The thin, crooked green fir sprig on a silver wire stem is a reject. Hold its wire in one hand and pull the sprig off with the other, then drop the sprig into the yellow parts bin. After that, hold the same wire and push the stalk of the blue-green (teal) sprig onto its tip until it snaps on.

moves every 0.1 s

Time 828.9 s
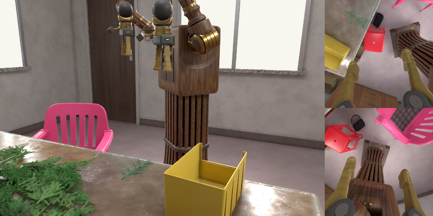C513 R454508579500600500464500593100e449439654 L500519491500600501464499593100e517417551

R501500501 L501500501
L500500500
R502499500 L494503497498500501500
L482510492496501503500
L466519487492501505500
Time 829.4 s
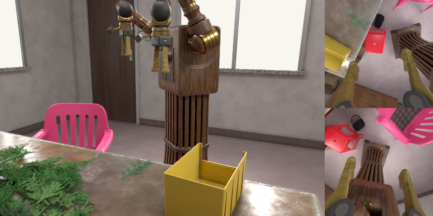C513 R454508580500600500464500593100e449439654 L497521490499600498464501593100e516417550

L449528483490501507500
L431538481487500511500
L417546484486498514500
L406554489485495518500
L401560496486492521500
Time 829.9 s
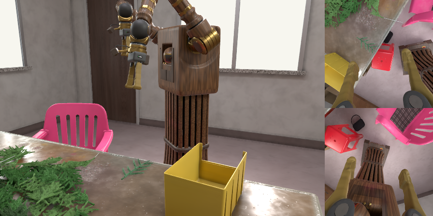C513 R454508579500600500464500593100e449439655 L468537483485597481461511592100e506426543

L401564504487487524500
L409566511489481525500
L423567516492474524500
L439565520494469522500e459575475
L455561522496464520500e465576477
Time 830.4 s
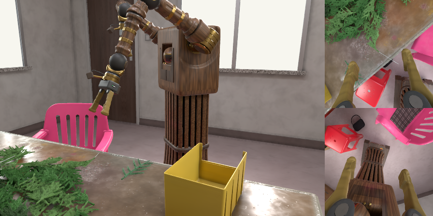C513 R454508579500600500464500593100e449439655 L435562488466586462435508575100e492445530

L472557521497462517500e471576480
L491553519498460512500e476573486
L506549518499461507500e481569489
L516542517500463503500e487562489
L522535515501467500500e492555489
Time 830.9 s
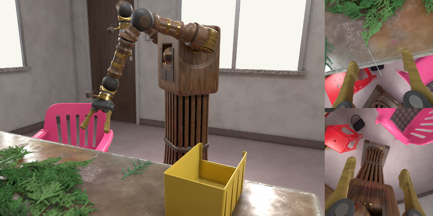C513 R454508579500600500464500593100e449439655 L432581494479581445406499534100e484468524

L523527513501473499500e496547489
L520520510501480498500
L514512507
L509505504500494499500
hold
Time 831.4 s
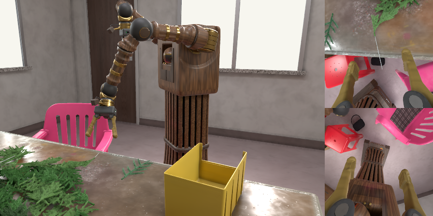C513 R454508579500600500464500593100e449440655 L437588497493582443401500512100e483477522

L503499501
hold
hold
hold
hold
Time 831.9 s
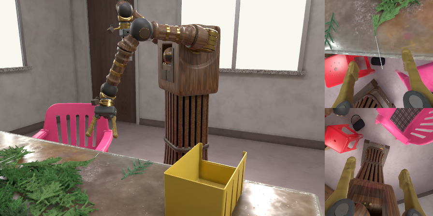C513 R454508579500600500464500593100e449440654 L437588497494582443401500512100e483477522

L503498501
hold
hold
hold
L502502502500500500460
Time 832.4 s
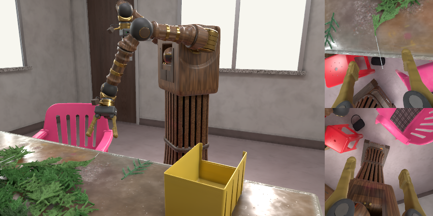C513 R454508579500600500464500593100e449440654 L437588498494582443401500512099e483477522

L503506502500500500460
L503513504500500500460
L503518505500501501460
L503522505500501501460
L504524505500501501477
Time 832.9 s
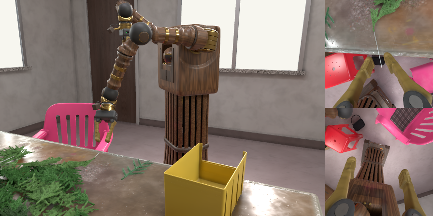C513 R454508579500600500464500593100e449440654 L438594499493582443401500512016e482481522

L504524504
L503523503
L503519501
L502514500
L503508500
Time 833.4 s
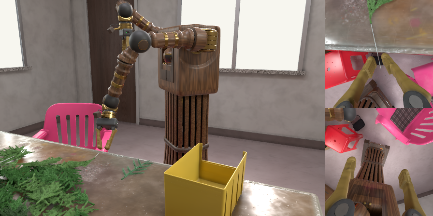C513 R454508579500600500464500593100e449440655 L438602499493582443401500512015e481489524

hold
hold
L502499501
L502499501500500500486
hold
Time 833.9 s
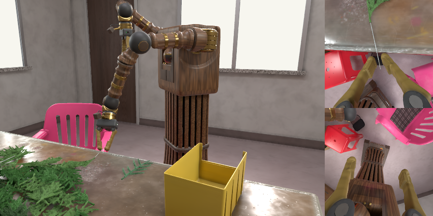C513 R454508579500600500464500593100e449440655 L438603499493582443401500512008e481490524

hold
hold
hold
hold
hold
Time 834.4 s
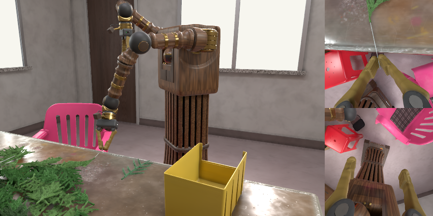C513 R454508579500600500464500593100e449440654 L438603499493582443401500512000e481490524

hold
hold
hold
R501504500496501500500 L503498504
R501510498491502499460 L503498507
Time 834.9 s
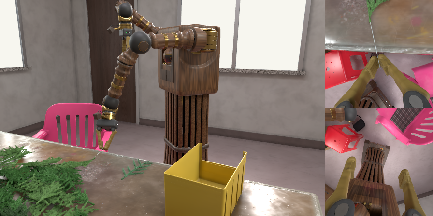C513 R454508579500600499464501593100e449440655 L438603499493582443401500512000e481490524

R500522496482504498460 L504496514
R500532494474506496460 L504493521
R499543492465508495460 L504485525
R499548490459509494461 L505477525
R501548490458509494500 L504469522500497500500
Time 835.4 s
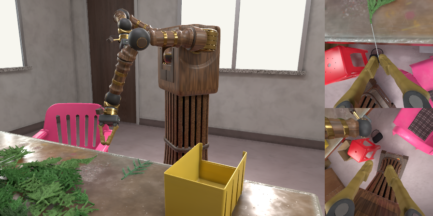C513 R452522576503592461473538588024e442448668 L439599507493582443401500513003e480487527

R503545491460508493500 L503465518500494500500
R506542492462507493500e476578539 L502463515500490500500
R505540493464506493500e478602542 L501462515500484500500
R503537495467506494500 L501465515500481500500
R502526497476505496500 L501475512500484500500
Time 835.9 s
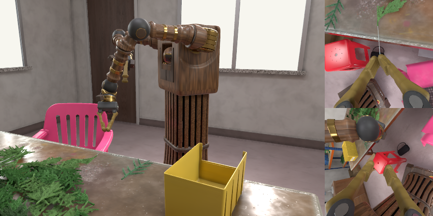C513 R452538573505563422486577562024e434477685 L439585513502582443400499496000e480477528

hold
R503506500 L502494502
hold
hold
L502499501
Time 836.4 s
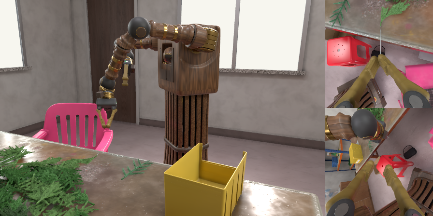C513 R452540573504556417488582556024e434490690 L439583514505582443401500490000e480475529

hold
R502499500 L502501499500501500516
L502506495500503500500
L502515490500507500500
L503526482500511500500
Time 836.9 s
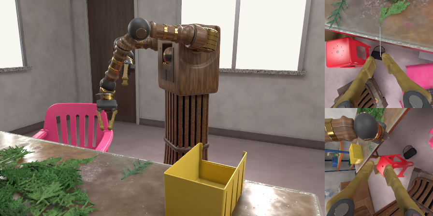C513 R452540573504556417488582556024e434490690 L439586512503582443400500494016e480476528

L503535478500514500500
L502539476499515500500
L502538479499513500500
L502532484500510500500
L503525490
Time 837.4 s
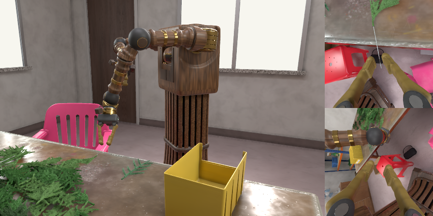C513 R452540573503556417488582556024e434490690 L439600504494582443401500510016e481487526

L503517495
L502511498
hold
hold
hold
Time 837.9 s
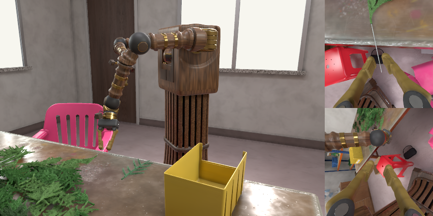C513 R452540573503556417488582556024e434490690 L439604503494582443401500512016e481491525

hold
L503498501499500500484
hold
hold
hold
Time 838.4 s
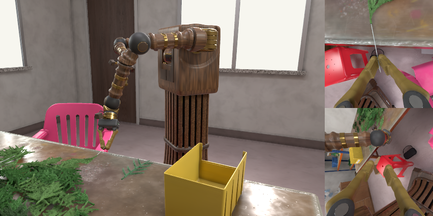C513 R452540573504556417488582556024e434490690 L439604503494582443401501512000e481491526

hold
hold
L502499501
hold
hold
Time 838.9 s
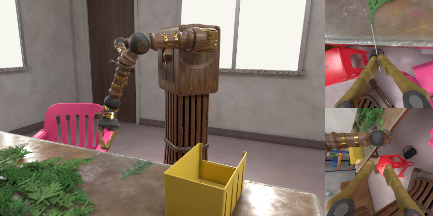C513 R452540573504556417488582556024e434490690 L439604503494582443401501512000e481491526

R503503500498500500500 L502498503
R503505498496501500500 L503498506
R502509496493502499500 L503495511
R502513493489502498500 L504492515
R501517490485503498500 L504485518500500501500
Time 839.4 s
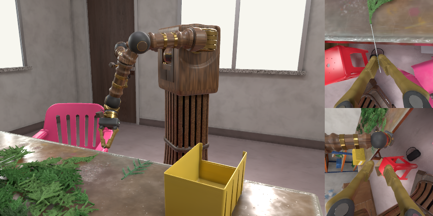C513 R452542571503550413490586549024e435497691 L439603506494582443401500512000e480490527

R501521489481504497500 L504477519
R501523488480505497500 L503468518500497500500
R500524489479505497500 L502460516500493500500
R500524489479505497500 L502456516500486500500
R500524489479505497500 L501454517500479500500
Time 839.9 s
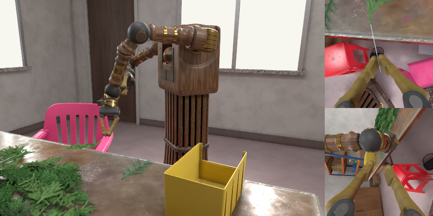C513 R451551566499525403496597525024e445525695 L439590512497582443400500504000e480480528

R500523488480505497500 L500454519500471500500
R499523485481505498500 L499454521500465500500
R498520477484505498500 L499454523500462500500
R498516466487504498500 L500454524500460499500
R497510451491503499500 L500455523500461499500
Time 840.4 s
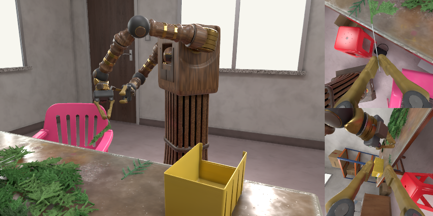C513 R450559557494503400500600503024e463548690 L438572520523582448409499458000e480474530

R497506438 L500458522500463499500
R497502429 L500465519500469500500
R497499425 L501473515500476500500
R497498427 L502482509500485500500
R498498432 L502490505
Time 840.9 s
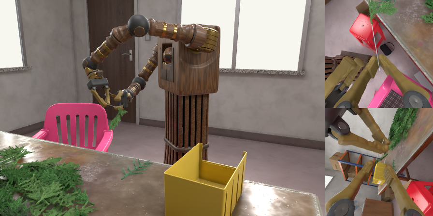C513 R448560531493499400500600499024e465553664 L438561526540582459429500429000e480473532

R498498443 L502495502500496500500
R499498456
R500498470
R500499481
R501499490
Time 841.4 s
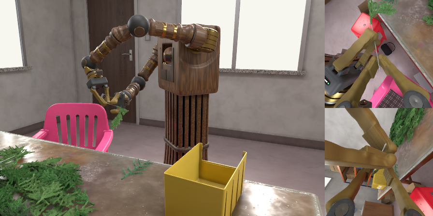C513 R447560516493500400500600500024e466551646 L437560526542582461431500427000e480473533

R501499495500500500500
hold
R502499500
hold
hold
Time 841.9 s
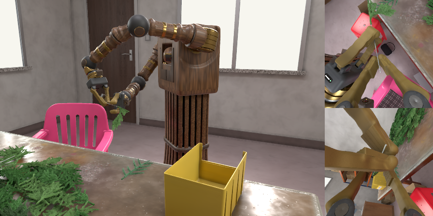C513 R447560515493500400500600500024e466550644 L437561526541582461431500428000e480473533

hold
hold
R503498502
hold
hold
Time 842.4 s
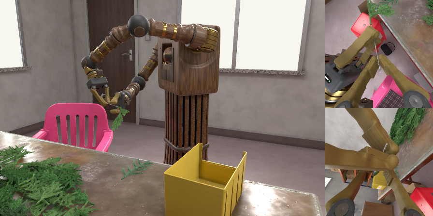C513 R448560515493500400500600500024e466550645 L437561526541582461431500428000e480473532

R503499501
hold
hold
R501497501
R501495501500500500476
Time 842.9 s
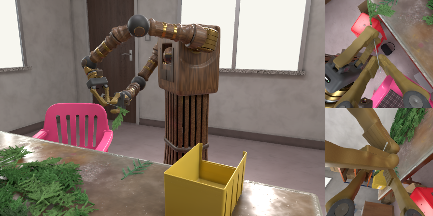C513 R448560515493500400500600500024e466550645 L437561526541582461431500428000e480473532

R501495502
R501496501
hold
hold
hold
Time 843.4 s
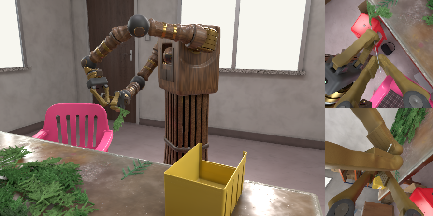C513 R448559515493500400500600500000e465550645 L437560526541582461431500428000e480473533

hold
hold
L503497500500500500516
L503494500
L502483501
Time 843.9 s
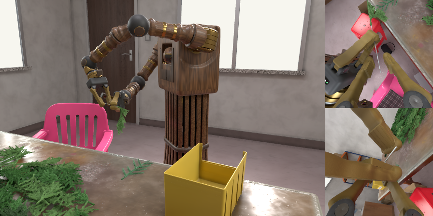C513 R447559515493500400500600500000e465550645 L437560526542582461431500428022e480473532

L502471501500500501500
L507462496504500505500e507479492
L515462487509500510500
L529472471517500518500
L543484459523500524500
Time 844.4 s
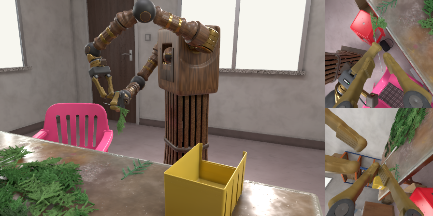C513 R447559515493500400500600500000e465550645 L442548521532590469431499428022e487459525

L550494454527500528500
L551502458527500527500
L541511469522500522500
L529521479516500515500
L517530489
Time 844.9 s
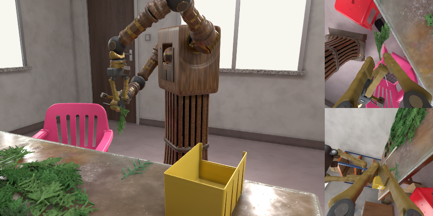C513 R448559515493500400500600500000e465550645 L457551507502600498431500428022e519453493

L508534495504499504500
L505531499
L503523500
L502513500
L502506500499500500478
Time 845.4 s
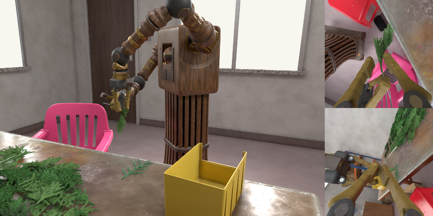C513 R447559515493500400500600500000e465550645 L458561506500600500431500427022e519458490

hold
L502500501
hold
R502499501
hold
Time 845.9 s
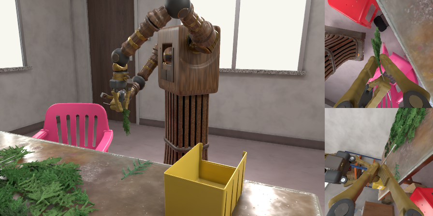C513 R447559515493500400500600500000e465550645 L458562506500600500431500427006e519459490

hold
hold
L504499499
L505499497
L508499495
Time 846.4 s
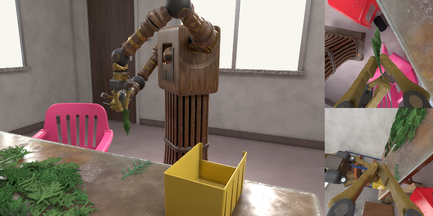C513 R448558515493500400500600500000e465550645 L459562506500600500431500427006e519459490

L510500493
L512500490
L513500490
L513500489
L513500490
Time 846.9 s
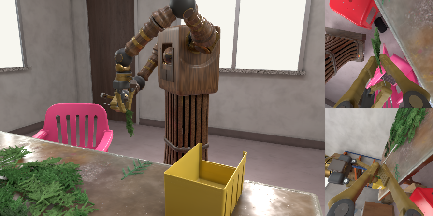C513 R447559515493500400500600500000e465550645 L462562503500600500431500427006e523459488

L510500492
L507499496500500500500
hold
L503499500
hold
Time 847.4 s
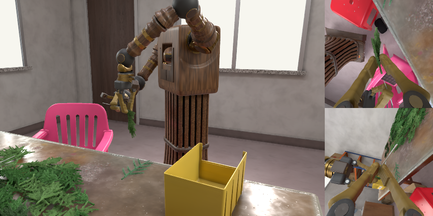C513 R447559515493500400500600500000e465550645 L464562501500600500431500427006e525459487

hold
hold
R502499503500497500500 L506496494500503500500
R502499506500494500500 L513492486500507500500
R503499512500487500500 L524485470500513500500
R503499518500481500500 L535479456499519500500
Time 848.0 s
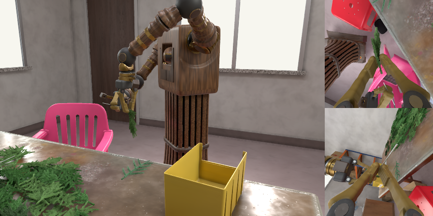C513 R448559516498500400500600500000e462548646 L467560498500600500427500431006e530459485

R504499524500474500500 L544473444499525500500
R503500528500471500500 L551469436499528500500
R503499530501469500500 L555467432500530499500
R503499530501470500500 L559466430500531499500
R503498525501475501500 L561465430500531498500
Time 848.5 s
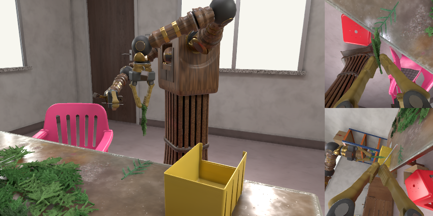C513 R449559525533499406501600499000e448533648 L484549474499600501408499461006e559466478

R503498520500481501500 L562466430499530498500
R503498513500488500500 L561470430499527498500e531535499
L560475430499523499500e520532500
R503499504500497500500 L561483428500515499500e509522499
L562489427500509499500
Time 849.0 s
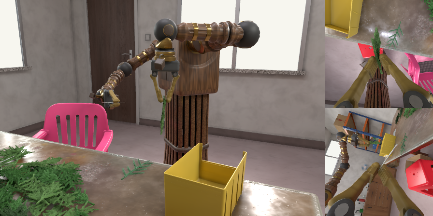C513 R449559530549500413500600500000e445529646 L504539447499600501400499495006e578487479

L563494427
R502499501 L562496427
L560496430
L555495435
L544494448
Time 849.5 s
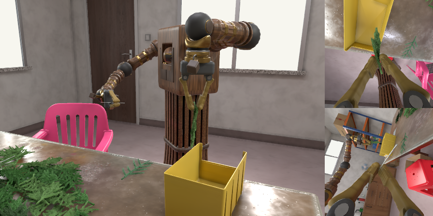C513 R449559530549500413500600500000e446528646 L526539420499600503400499499006e577485478

L532493462
L519493478
hold
hold
hold
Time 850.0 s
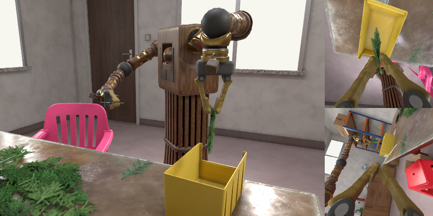C513 R449559530549500413500600500000e446528646 L533538408500600501400500499006e569479477

L505497505
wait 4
L504498506
hold
hold
hold
L505505506
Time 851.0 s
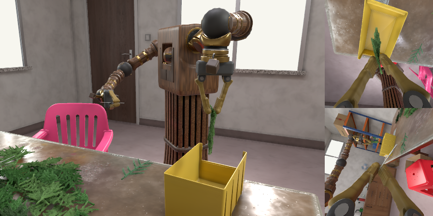C513 R449559530549500413500600500000e446528646 L533538408500600501400500499006e570479477

L505515506499499500500
L505533506
L504549506498500500500
L504560506497500500500
L503562506497500501500
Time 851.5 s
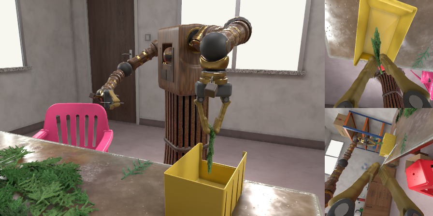C513 R449559530549500413500600500000e446528646 L533554409500600499400500499006e569482477

L504552505497500501500
L504539504
L503522504
hold
hold
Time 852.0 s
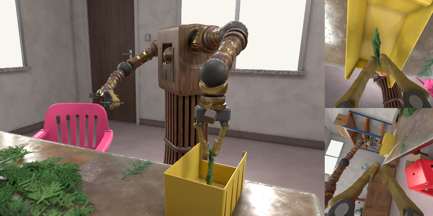C513 R449559530549500413500600500000e446528646 L533568409500600497400500499006e566486476

hold
hold
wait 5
L503496504500500500534
hold
hold
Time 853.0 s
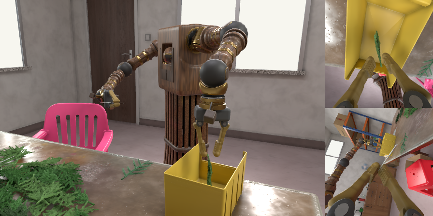C513 R449559530549500413500600500000e446528646 L533568409499600498400499499027e566486476

hold
hold
hold
hold
hold
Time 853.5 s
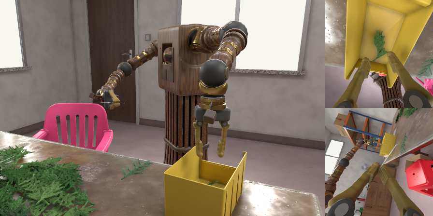C513 R449559530549500413500600500000e446528646 L533568409500600498400499499040e566486476

L503496504
L502494505
L498490509499500500540
L492483515499500500540
L481478525500503500540
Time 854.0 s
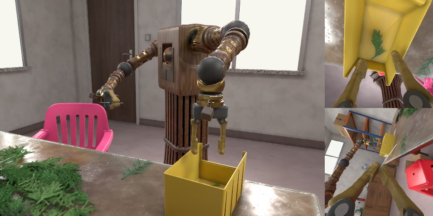C513 R449559530549500413500600500000e446528646 L531566411499600497400499499067e568485476

L470475536500507500530
L459479546501512500500
L452485553501517500500
L448492557501520499500
L446496558501521499500
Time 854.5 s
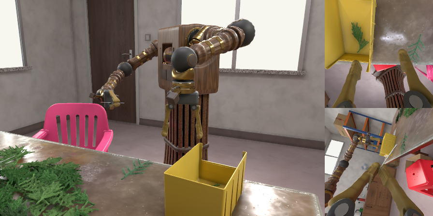C513 R449559530549500413500600500000e446528646 L513560427500600497402500517087e572484477

L445499558502522499500
L444500558502522500500
L446504556502522500500
L450510552502520500500
L458522544502516500500
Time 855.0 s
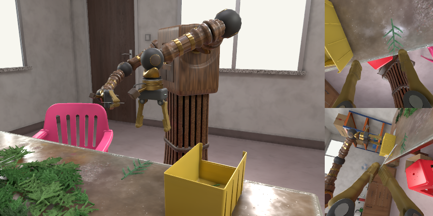C513 R449559530549500413500600500000e446528646 L491562447500600499410501544087e560476476

L468537535502511500500
L478549525
L486555517
L492551511
L495540508500501501500
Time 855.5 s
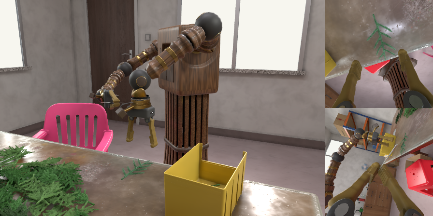C513 R449559530549500413500600500000e446528646 L482580455501600500414501550087e544478477

L498527505
L500514503
hold
hold
hold
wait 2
